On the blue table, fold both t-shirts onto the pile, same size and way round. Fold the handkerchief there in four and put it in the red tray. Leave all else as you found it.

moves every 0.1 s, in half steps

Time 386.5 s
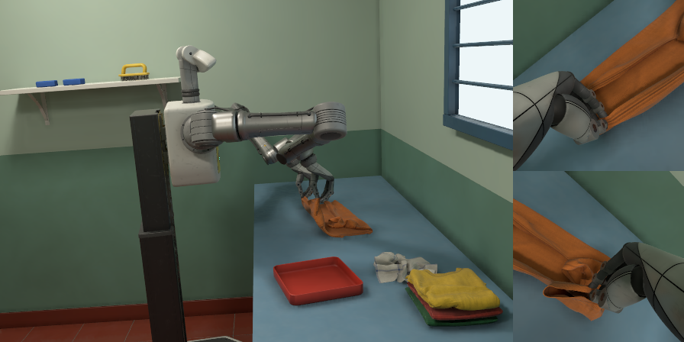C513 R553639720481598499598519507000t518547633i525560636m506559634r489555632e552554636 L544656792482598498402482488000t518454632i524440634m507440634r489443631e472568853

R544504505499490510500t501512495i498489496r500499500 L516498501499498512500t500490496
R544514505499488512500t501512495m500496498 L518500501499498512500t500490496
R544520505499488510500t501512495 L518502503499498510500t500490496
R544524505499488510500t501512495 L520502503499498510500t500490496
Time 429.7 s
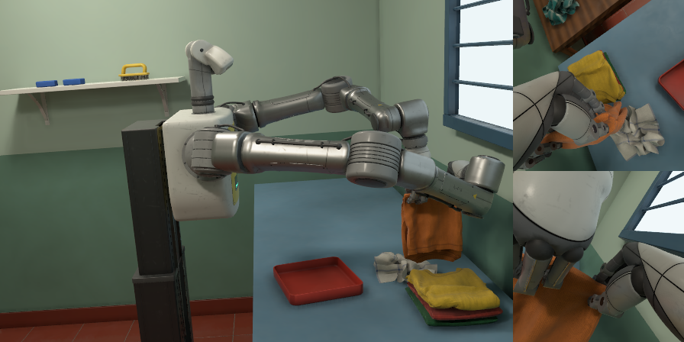C513 R628604588500582557516444581004t516537634i525557636m507558637r488552632e553556499 L601604588500583556481445582005t517460634i525439635m506439635r488442632e563535660

Rt502519494 Lt502483494
R496502502t502519493 L496500502t502483494
R496506500t502519493 L496504500t502483494
R496512496t502519493 L496512496t502483494
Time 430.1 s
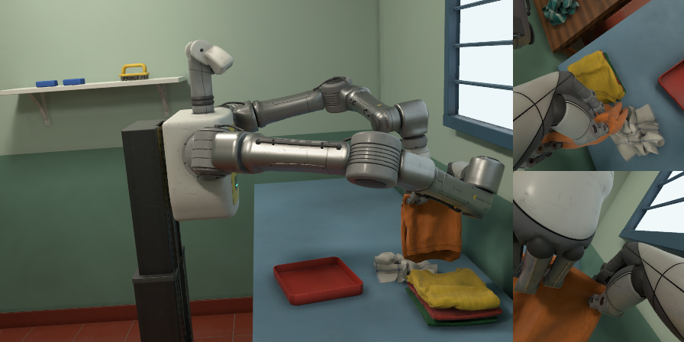C513 R628605588500582557516444581004t516537634i525557636m507558637r488552632e553556499 L601604588500583556481445582005t517460634i525439635m506439635r488442632e563535660

R496516494t502519494 L496518492t502483494
R497522490t502519494 L497522490t502483494
R497526486t502519494 L497526488500500498500t502483494
R497528484t502519493 L497528486t502483494
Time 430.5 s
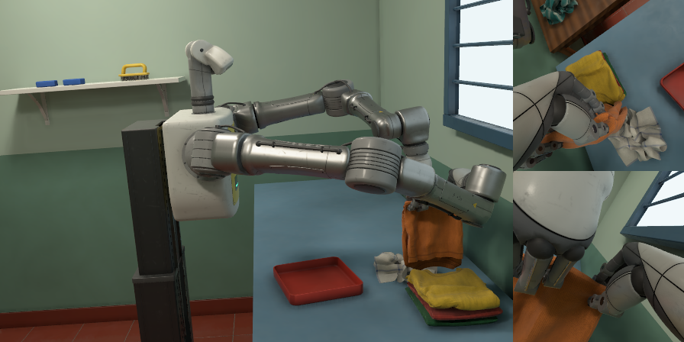C513 R628609585500582557516444581004t516537634i525557636m507558637r488552632e553559498 L601609585501583556481445581005t517460634i525439635m506439635r488442632e563538657

R497528484t502519493 L497528482t502483494
R497526482t502519493 L497526482t502483494
R497526480t502519494 L497524480t502483494
R497522478t502519494 L499522480t502483494
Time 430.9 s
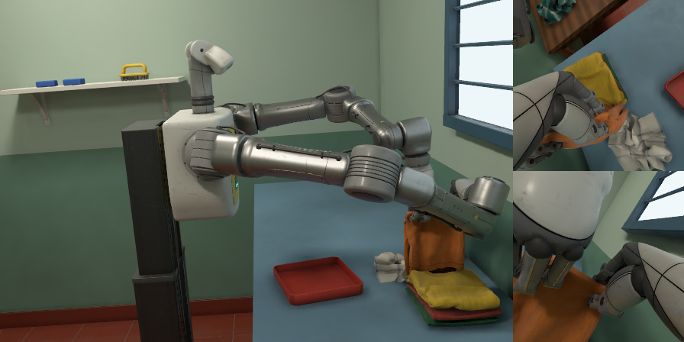C513 R628616581500582557516443581004t516537634i525557636m507558637r488552632e552563498 L601615581501583556481445581005t517460634i525439635m506439635r488442632e563543653

R497522478t502519494 L497522478t502483494
R497520476498500500500t502519493 L497522476498500500500t502483494
R497518476496500500500t502519493 L498520474496500500500t502483494
R498516474496500500500t502519493 L498516474t502483494
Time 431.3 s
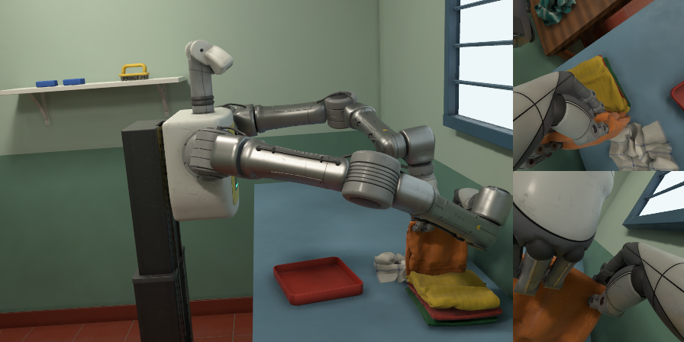C513 R628620575500583556516444582004t516537634i525557636m507558637r488552632e551566497 L601620575500583555481446582005t517460634i525439635m506439635r488442632e563547647

R498516472496500500500t502519494 L496516474496500498500t502483494
R496516472496500500500t502519494 L498516474496500500500t502483494
R496516472496500500500t502519494 L498516472496502500500t502483494e492516469
R498516472496500500500t502519493e504506506 L498516472494500500500t502483494e496512470
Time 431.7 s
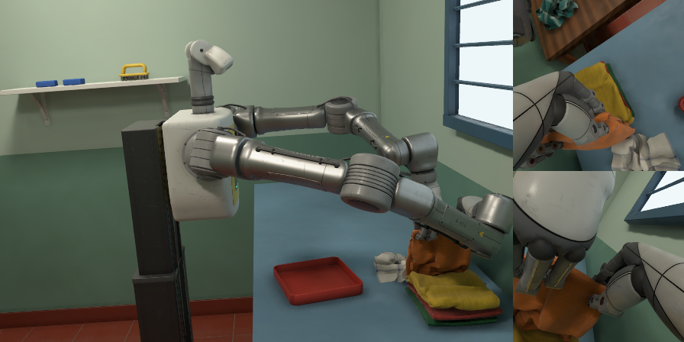C513 R628624569500584554516446583004t516537634i525557636m507558637r488552632e550567495 L601624569501585553481448583005t517460634i525439635m506439635r488442632e562550642

R498516474494500500500t502519493 L498516474494500498500t502483494e493516476
R497514476494502500500t502519493 L497516476494498498500t502483494
R498518474492502502500t502519494 L496518474492498498500t502483494
R500516472492502502500t502519494 L498516474492498498500t502483494
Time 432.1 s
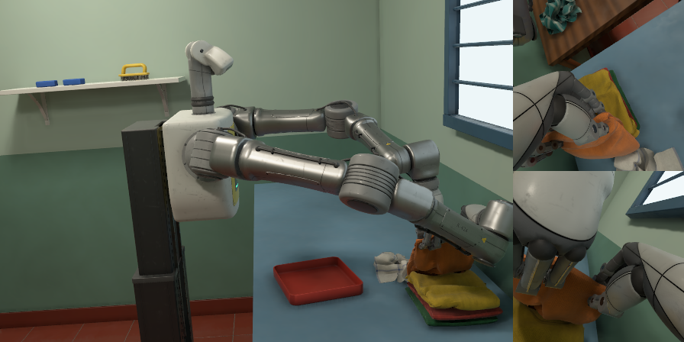C513 R629629562500586551516450585004t516537634i525557636m507558637r488552632e550567494 L601628562501587549479452585005t517460634i525439635m506439635r488442632e561553637

R498516474492502502500t502519494 L498516474492498498500t502483494
R497518476492502502500t502519493 L497518476490496497500t502483494
R497516476492502502500t502519493 L498518474490496497500t502483494
R497516476492502502500t502519493 L497518476492498500500t502483494
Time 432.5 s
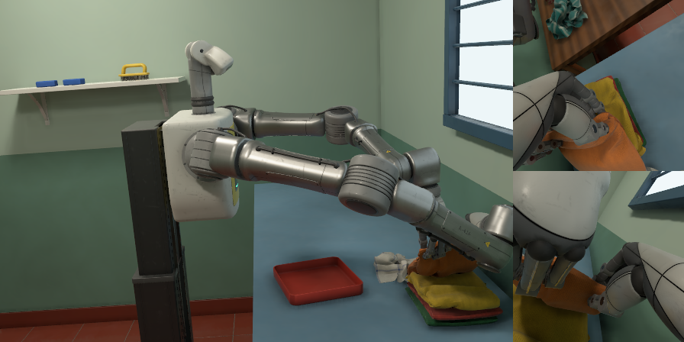C513 R629633556500589546518455587004t516537634i525557636m507558636r488552632e549568494 L601633556501590544477457587005t517460634i525439635m506439635r488442632e560557634

R498518474490502501500t502519493 L497516476490498499500t502483494
R498518474490502499500t502519494 L497518476490498497500t502483494
R497516476490502499500t502519494 L497520476490498497500t502483494
R497518476488502501500t502519494 L497520478488496497500t502483494
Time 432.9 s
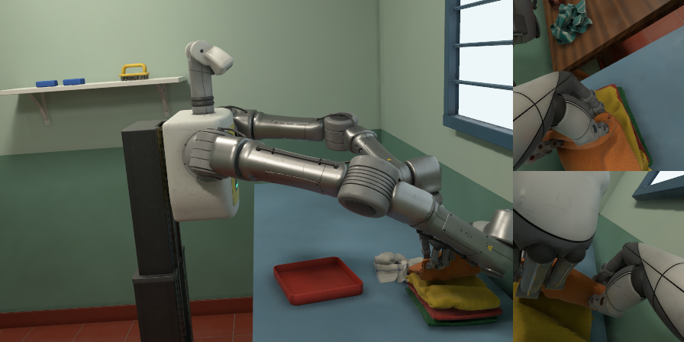C513 R629637550500592540520461590004t516537634i525557636m507557636r488552632e549568493 L602637550501592538475463590005t517460634i525439635m506439635r488442632e559561631

R497518476488502501500t502520493 L497518478486496499500t502483494
R497516480488500499500t502520493 L497518480488498499500t502483494
R497514482490500499500t502520493 L497516482490498497500t502483494
R497512484492500502500t502520493 L497512484492498498500t502483494
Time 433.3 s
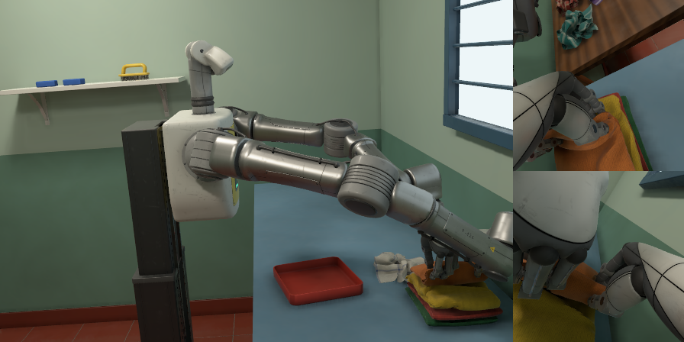C513 R629642545500595532520468593004t516537634i525557636m507557636r488552632e549568494 L602642544501595531473471592005t517460634i525439635m506438635r488442632e558566630

R497508488494502502500t502520493 L497508490494500500500t502483494
R496504496t502520493 L496504496496500500500t502483494
Rt502520493 Lt502483494
Rt502520493 L498498502t502483494
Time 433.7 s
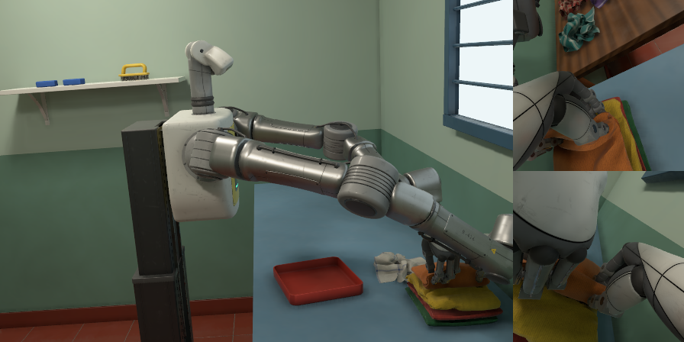C513 R629643543499595530521471593004t516537634i525557636m507557636r488552632e549568494 L602643543501596528473473592005t517460634i525439635m506438635r488442632e558568630

Rt502520493 Lt502483494
Rt502520493 Lt502483494
Rt502520493 Lt502483494
Rt502520493 Lt502483494
Rt502520493 L496496504t502483494
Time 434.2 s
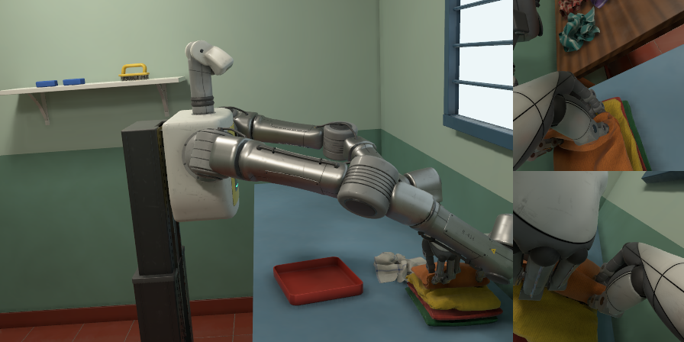C513 R629643543500595530521471593004t516537634i525557636m507557636r488552632e549568494 L602643542501596528473473592005t517460634i525439635m506438635r488442632e558568629

Rt502520493 Lt502483494
R496496502t502520493 Lt502483494
Rt502520493 Lt502483494
Rt502520493 Lt502483494
Rt502520493 Lt502483494
Rt502520493 Lt502483494
Rt502520493 Lt502483494
Rt502520493 Lt502483494
Rt502520493 Lt502483494
Rt502520493 Lt502483494
Rt502520493 Lt502483494
Rt502520493 Lt502483494
Rt502520493 Lt502483494
Rt502520493 Lt502483494
Rt502520493 Lt502483494
Rt502520493 Lt502483494
Rt502520493 Lt502483494
Rt502520493 Lt502483494
Rt502520493 Lt502483494
Rt502520493 Lt502483494
Rt502520493 Lt502483494
Rt502520493 Lt502483494
Rt502520493 Lt502483494
Rt502520493 Lt502483494
Rt502520493 Lt502483494
Rt502520493 Lt502483494
Rt502520493 Lt502483494
Rt502520493 Lt502483494
Rt502520493 Lt502483494
Rt502520493 Lt502483494
Rt502520493 Lt502483494
Rt502520493 Lt502483494
Rt502520493 Lt502483494
Rt502520493 Lt502483494
Rt502520493 Lt502483494
Rt502520493 Lt502483494
Rt502520493 Lt502483494
Rt502520493 Lt502483494
Rt502520493 Lt502483494
Rt502520493 Lt502483494
Rt502520493 Lt502483494
Rt502520493 Lt502483494
Rt502520493 Lt502483494
Rt502520493 Lt502483494
Rt502520493 Lt502483494
Rt502520493 Lt502483494
Rt502520493 Lt502483494
Rt502520493 Lt502483494
R496498500498500500500t502520493 L496498502498500500500t502483494
R496498498496500500500t502520493 L496500500496498500500t502483494
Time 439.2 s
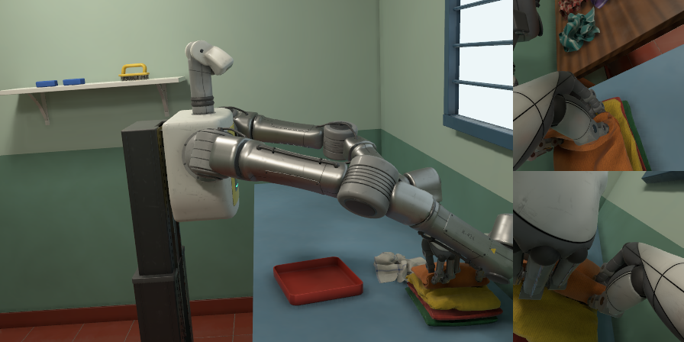C513 R629643543499596529521471593004t516537634i525557636m507557636r488552632e549568494 L602643542501596528473474592005t517460634i525439635m506438635r488442632e558568630

R494500494494502500500t502520493 L494502496494496498500t502483494
R493502490492502500500t502520493 L490502491492496498500t502483494
R491504485490502499500t502520493 L491504487490496499500t502483494e496506498
R491504485490502501500t502520493 L491506485490494499500t502483494
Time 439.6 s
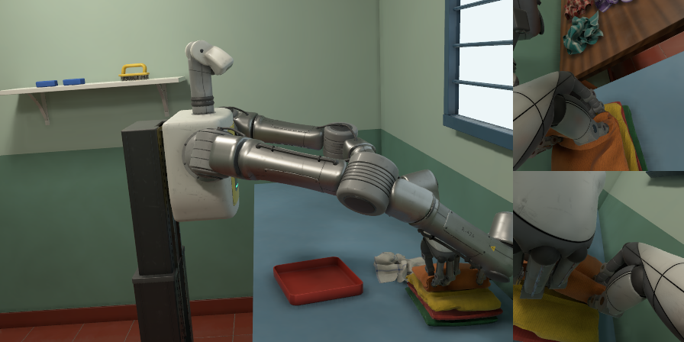C513 R628644540500597524522476595004t516537635i525557636m507557636r488552631e548566492 L601644540501597523470479593005t517460634i525438635m506438635r488442632e558569631

R491504487490502501500t502520494 L491506487490494497500t502483494
R491504489492502502500t502520494 L491506489490496497500t502483494
R492502492492502500500t502520494 L492504494492496500500t502483494
R494500494494502500500t502520493 L492502496t502483494
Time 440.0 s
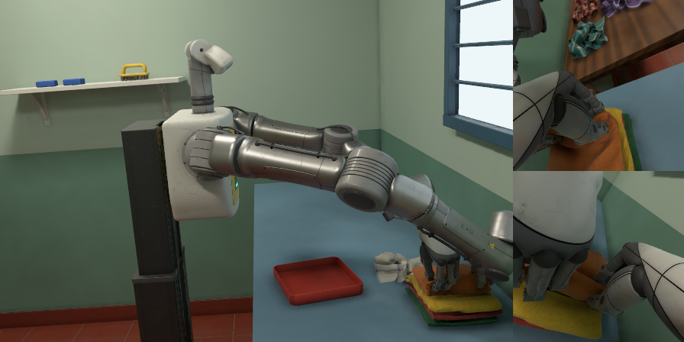C513 R627646537500598518523482596004t516537635i525557636m507557636r488552631e548564491 L600646537501599517466485593005t517460634i525438635m506438635r488441632e558570632

R496498496t502520493m499491496 L494498498496498500500t502483494
Rt502520493 Lt502483494
Rt502520493 Lt502483494
Rt502520493 Lt502484494
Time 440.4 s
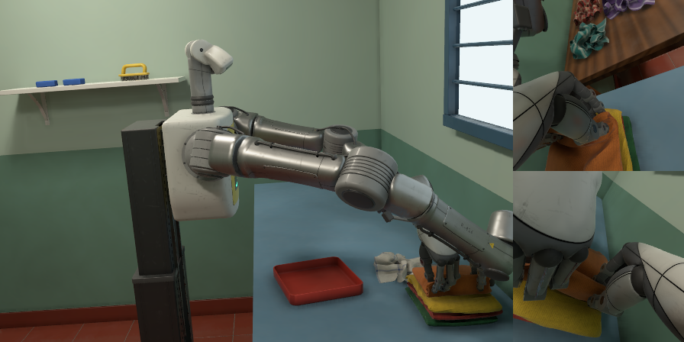C513 R627646536500599517524483596004t516537635i525557636m507557636r488552631e548563491 L600646536501599515466486593005t517460634i525438635m506438635r488441632e558571632

Rt502520493 Lt502484494
Rt502520493 Lt502484494
Rt502520493 Lt501484494
Rt502520493 Lt501484494
Rt502520493 Lt501484494
Rt502520493 Lt501484494
Rt502520493 Lt501484494
Rt502520493 Lt501484494
Rt502520493 Lt501484494
Rt502520493 Lt501484494
Rt502520493 Lt501484494
Rt502520493 Lt501484494
Rt502520493 Lt501484494
Rt502520493 Lt501484494
Rt502520493 Lt501484494
Rt502520493 Lt501484494
Rt502520493 Lt501484494
Rt502520493 Lt501484494
Rt502520493 Lt501484494
Rt502520493 Lt501484494
Rt502520493 Lt501484495
Rt502520493 Lt501484495
Rt502520493 Lt501484494
Rt502520493 Lt502483494
Rt502520493 Lt502483494
Rt502520493 Lt501484494
Rt502520493 Lt501484494
Rt502520493 Lt501484494
Rt502520493 Lt501484494
Rt502520493 Lt501484494
Rt502520493 Lt501484494
Rt502520493 Lt501484494
Rt502520493 Lt501484494
Rt502520493 Lt501484494
Rt502520493 Lt501484494
Rt502520493 Lt501484494
Rt502520493 Lt501484494
Rt502520493 Lt501484494
Rt502520493 Lt501484494
Rt502520493 Lt501484494
Rt502520493 Lt501484494
Rt502520493 Lt501484494
Rt502520493 Lt501484494
Rt502520493 Lt501484494
R498498504t502520493 L498498504t501484494
R504500504t502520493 L504500504t501484494
R508500506t502520493 L508502506t501484494
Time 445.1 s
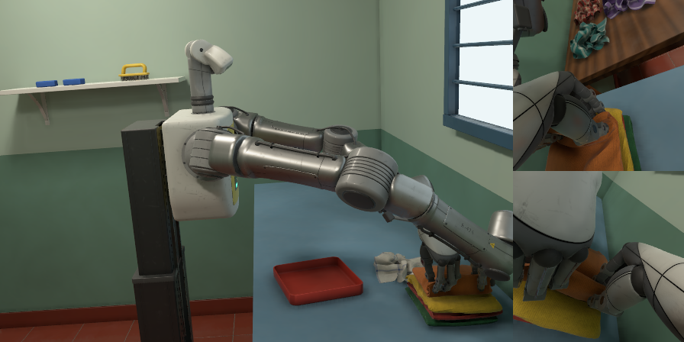C513 R628646536500598517524483596004t516537635i525557636m507557637r488552631e548564491 L600646536501599515466486593005t517460634i525438635m506438635r488441632e558571632

R508500506t502520493 L510502507t501484494
R508500506t502519493i498489496m499493496r500501500 L508500506t501485495i498509497m500504498r500501499
R504498504t500507497i499501499m500503499r500510501 L502496504t500496498i499500499m500496500r500493500
R500494500t498490499i500518500m500514499r500526502 L498494502t497513500i500486500m500484500r500484500
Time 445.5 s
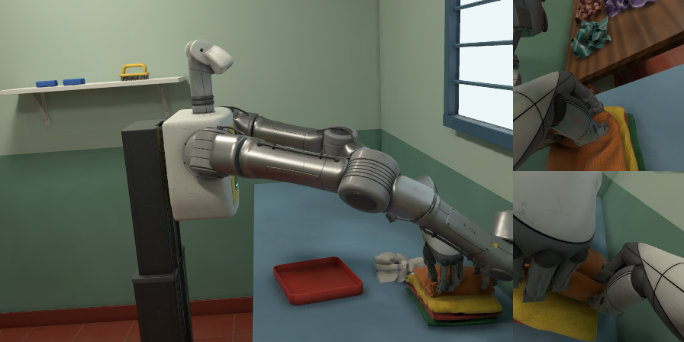C513 R630647537500598517524483596006t516537634i525559636m507560636r488557632e549565494 L602647537501599515466486593008t517460634i525437635m506436635r488437632e558572632

R496492498t497481500i501525500m500526499r500529500 L496492500t496523500i500478500m500480500r500480500
R496492498t496478500i499526499m500524499r501520499 L496492500t496525501i500478500m500482500r500485499
R496492500t498486499i499514499r500510498 L496492500t498515500i500488500r500488499
R496492500t499495500m500505500r500505499 L498492500t499505500i500497500r500493499
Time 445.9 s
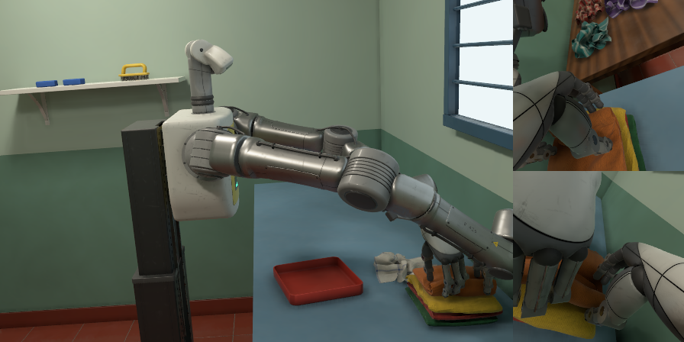C513 R630646536500599517524483596053t513517634i525585635m507585635r489583631e549564493 L602646536501599515465486593053t513484634i525414635m506416635r488418632e558571631

R496492500 L498492500
R496492500i500499500 L496492500
R496492500t500501500 L496492498
R496492500 L496492500
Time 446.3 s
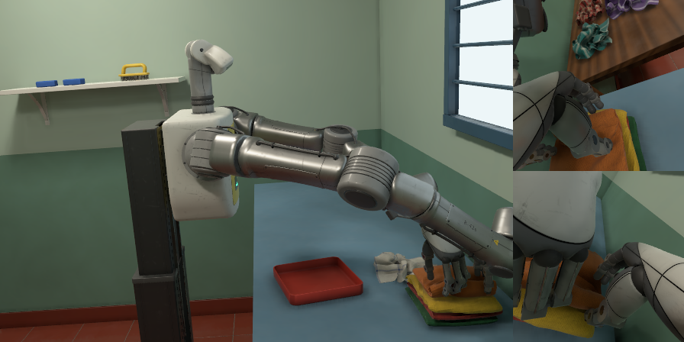C513 R630644536500599517524483596052t513517634i525585635m507585635r488585631e549564493 L602644536501599515465486593052t513484634i525415636m506415635r488415631e558570631

R498492500 L498492500
R498492500 L498492500
R496492500 L496494500
R496492498 L496494500
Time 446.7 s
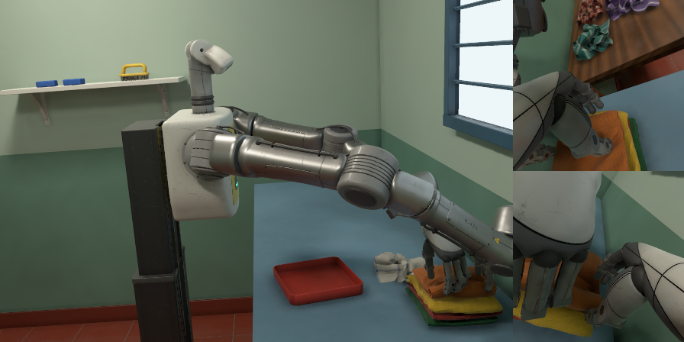C513 R630643535500599517524483596051t513517634i525584635m507585635r488585631e549563492 L602643535501599515465486593052t513484634i525415636m506415635r488415631e557570630

R496492498 L496492500
R496490500 L498490502
R496486500498502500500 L498486502
R496478498494504500500 L496478502496498500500
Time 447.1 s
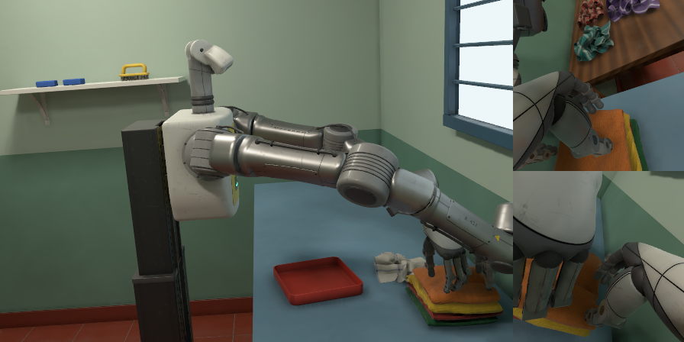C513 R630641534500599516525484596051t513517634i525584635m507585635r488585631e548562492 L602641534501599515465486593052t513484634i525415636m506415635r488415631e558569630

R494468496492504500500 L494468502494496500500
R492460496490506501500 L494460504492494500500
R492454496488508501500 L494456504490492501500
R492454498488510501500 L492454506490490501500e509482523
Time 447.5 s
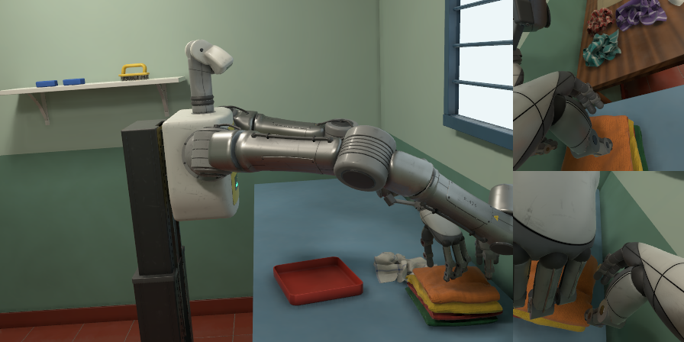C513 R629633533500600509530492595051t513517634i525584635m507585635r488585631e547553489 L601633534500600509461492592052t513484634i525415636m506415635r488415631e560566634

R490456499492512502500 L488458507492488500500e509478523
R488460503494514502500e490456495 L485462511494486500500
R486462503496516500500 L481464517496486500500
R486464505496516500500 L477464523496486500500
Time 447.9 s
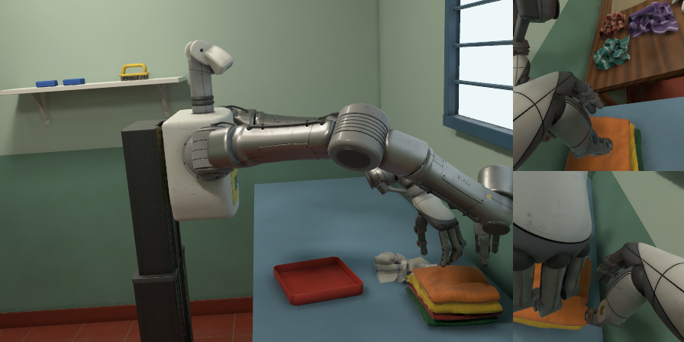C513 R627626532501600504540496592051t513517634i525584635m507585635r488585631e544542486 L598626537500600505452496587052t513484634i525415636m506415635r488415631e562561641

R484466503496516500500 L472466528496486500500
R484468503496516500500 L470470534498484500500
R482470505498516502500 L466472540498484500500
R480474507498514502500 L463476542496486502500
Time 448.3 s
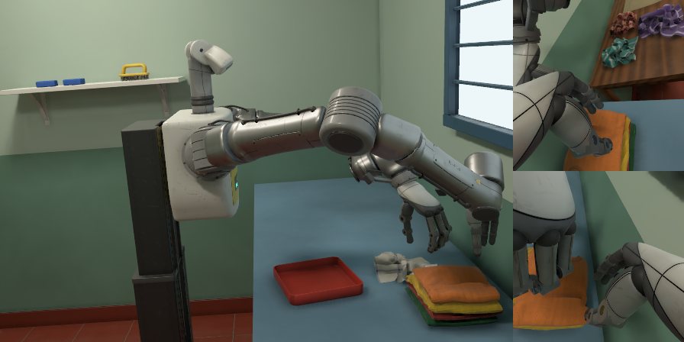C513 R624620533500600502551498586051t513517634i525584635m507585635r488585631e540533484 L592619543501600502442499581052t513484634i525415636m506415635r488415631e564559650

R482478507496512500500 L463480542496488502500
R484484505496512500500 L468486538498490500500
R486488505498510500500 L474490531500492500500
R490492503 L483492521
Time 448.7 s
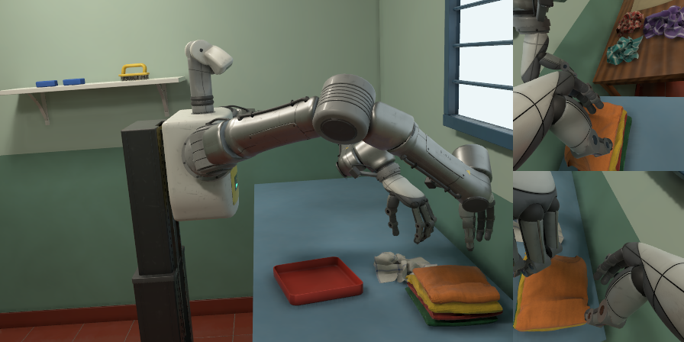C513 R621617534501600500557500582051t513517634i525584635m507585635r488585631e537528483 L586617550501600500436500577052t513484634i525415636m506415635r488415631e564559659

L489496511
L496498504500500500500
hold
hold
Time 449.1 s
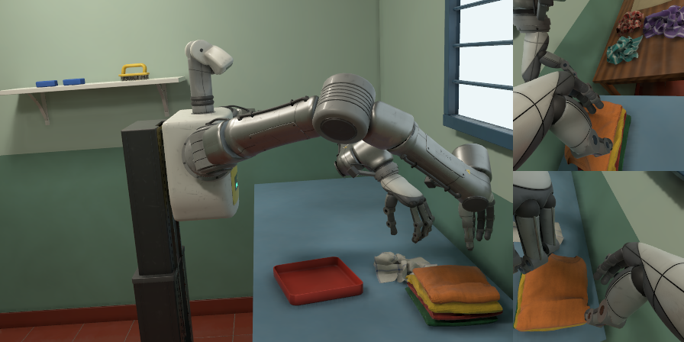C513 R621617533500600500557500582051t513517634i525584635m507585635r488585631e536527483 L586617551501600500436500577052t513484634i525415636m506415635r488415631e564559660

L499498516500498500500t501496500i500503500m500502500r500502500
L498498530500494500500t501493500i500505500m500505500r500505500e501496522
L501500548500492500500i500505500
L502500560500490500500t501495500i500506500m500505500r500505500
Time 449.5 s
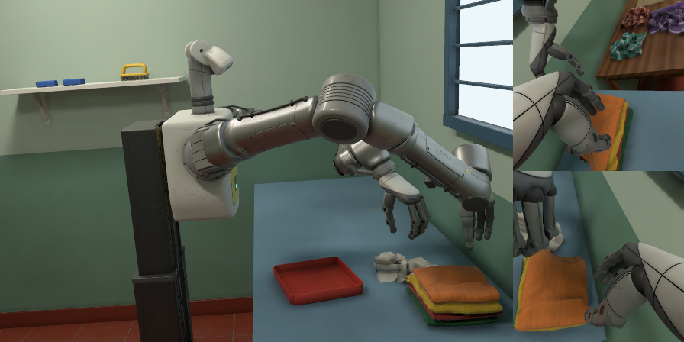C513 R621617533500600500557500582051t513517634i525584635m507585635r488585631e536527483 L586617558501600500433500574041t514477634i525420636m506420635r488419631e564559665

L506502572500488502500t501496500i500505500m500505500r500505500
L507504581500486502500t500498500i500502500m500501500
R496498502 L511508583500486500500t500492498i500505499m500502499e492502566
L513510581500486500500t500499500i500501500m500502500
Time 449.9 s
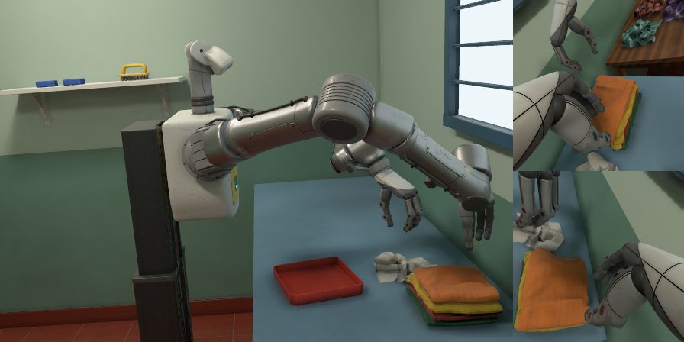C513 R620617534500600500557500582051t513517634i525584635m507585635r488585631e536527483 L588618574500600500426500567032t515472633i525425635m506423635r488424631e563560679

L513510577500486500500t500496499i500504499
L515510577502484502500t499503501i500499500m500500501
L518512575502484500500i500499500m501500500
L518514573500486500500
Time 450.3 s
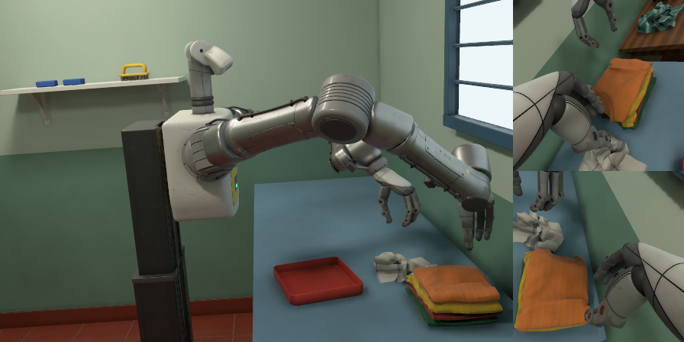C513 R620617534500600500557500582051t513517634i525584635m507585635r488585631e536527483 L592621590500600500419500558033t515474634i525425635m507424635r488424631e559562693

L518514573500486500500
L518514569500486500500e481504547
L520516567502484500500m499500500
L520520565502484502500
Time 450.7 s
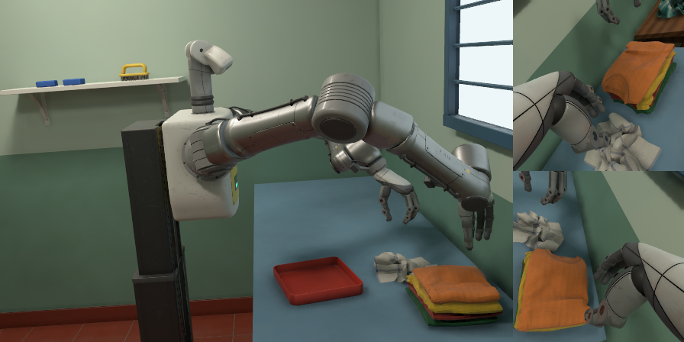C513 R620617534500600500557500582051t513517634i525584635m507585635r488585631e536527482 L596625605500600500413500549033t515474634i525425635m507424635r488424631e555564704

L524524564500482502500
L526526564500482500500
L530530562502482500500
L532536560502482500500e487516519
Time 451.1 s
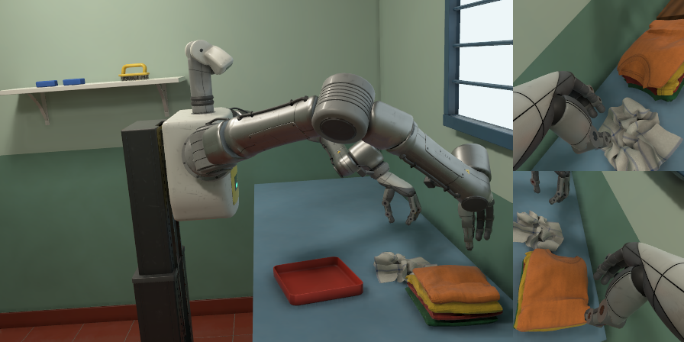C513 R620617534500600500557500582051t513517634i525584635m507585635r488585631e536527482 L602631618499600500407499537033t515474634i525425635m506424635r488424631e551567711

L535538556500482500500e487518517
L535542556500482500500e487522515
L539546554500482500500
L541548553500482500500
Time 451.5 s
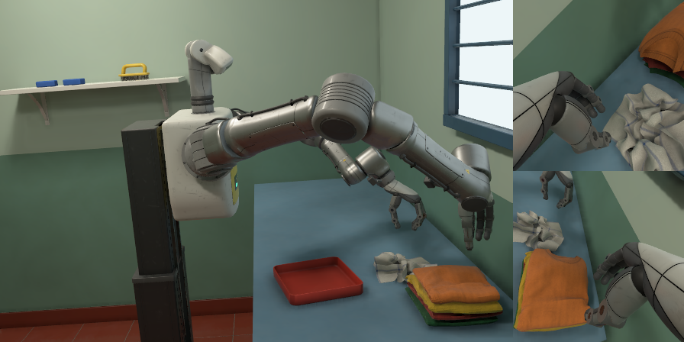C513 R620617534500600500557500582051t513517634i525584635m507585635r488585631e536527482 L610641629498600500403498524033t515474634i525425635m506424635r488424631e548571715

L537544544500484500500
L534538538502486498500
L524530529502488498500
L515520519500492500500
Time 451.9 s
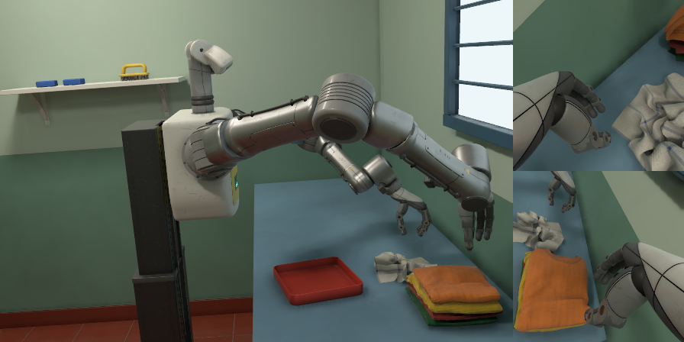C513 R621617534500600500557500582051t513517634i525584635m507585635r488585631e536527482 L617649637497600500401497515033t515474634i525425635m506424635r488424631e546576715

L507508510
hold
hold
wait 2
L498500500
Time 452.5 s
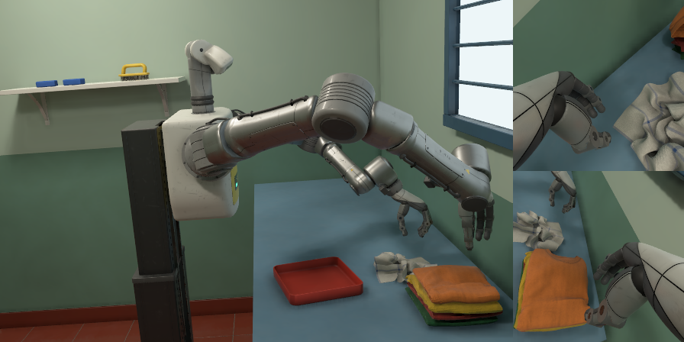C513 R620617534500600500557500582051t513517634i525584635m507585635r488585631e536527482 L618649637497600500401497514033t515474634i525425635m506424635r488424631e546577715

hold
hold
L498498500
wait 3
R502498508500502498500
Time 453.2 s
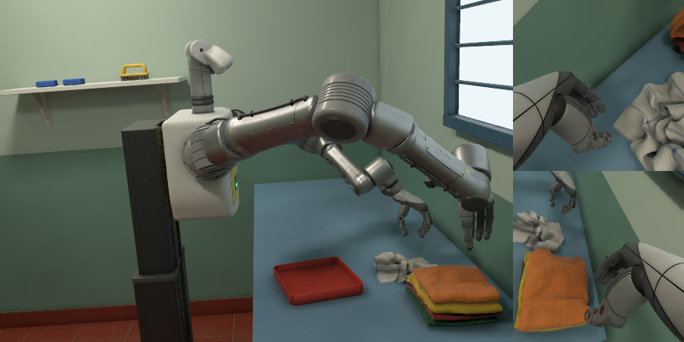C513 R621617534501600500557500582051t513517634i525584635m507585635r488585631e536527482 L618650637497600500401497514033t515474634i525425635m506424635r488424631e546577715

R508496527504502494500
R519496553509504488500
R527496578513506485500e523526515
R532494596517510481500e525530518
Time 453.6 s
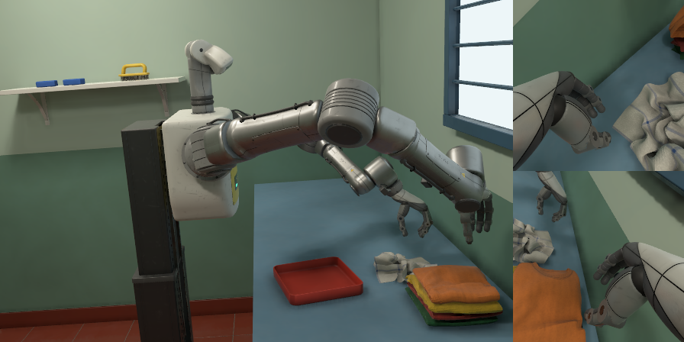C513 R626616546509599507560489579051t513517634i525584635m507585635r488585631e539530484 L618650637497600500401497514033t515474634i525425635m506424635r488424631e546577715

R534492610521516477500e529544518
R529490616521522477500e527550516
R521490613521526481500
R512496605517530487500e529568520
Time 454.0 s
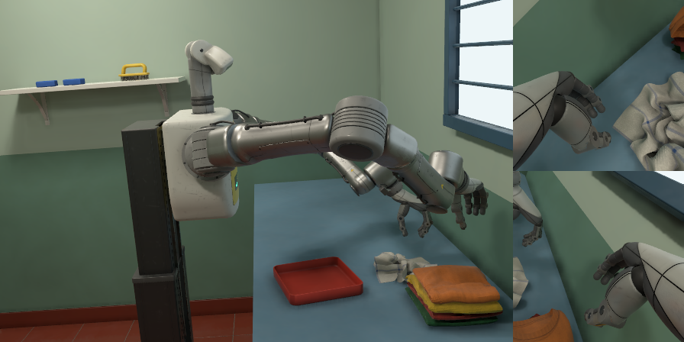C513 R632615570524595519569470566051t513517634i525584635m507585635r488585631e544538488 L618649637497600500401497514033t515474634i525425635m506424635r488424631e546578715

R499502592514534493500e527574520
R483510579508536502500e525578522
R466516562501534510500e521578519
R447526549497530516500e515578519
